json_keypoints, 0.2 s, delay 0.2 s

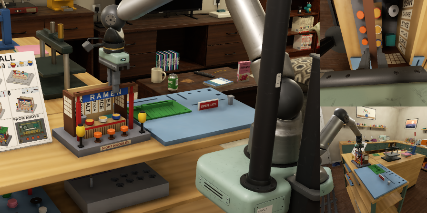R 500 262 176, 0 -1 -100, 100 7 0, 15. Base. Camera -898 950 701, 80 -49 -35, -51 -86 4
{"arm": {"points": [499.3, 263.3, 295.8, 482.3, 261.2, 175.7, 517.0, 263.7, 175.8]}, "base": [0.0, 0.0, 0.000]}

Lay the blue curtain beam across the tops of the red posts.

{"arm": {"points": [499.2, 262.8, 276.4, 489.2, 262.1, 156.4, 509.5, 263.6, 156.4]}, "base": [0.0, 0.1, 0.000]}
